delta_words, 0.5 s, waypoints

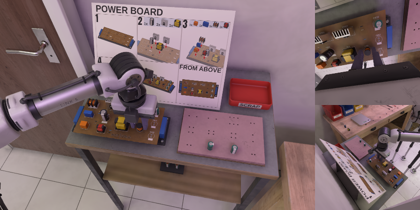R -90 619 389, 0 100 0, 98 0 -19, 26. Camera 675, -5 80 59, 100 6 0

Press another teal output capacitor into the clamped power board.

R right 68 up 41 near 20 tipaway 0 open 4
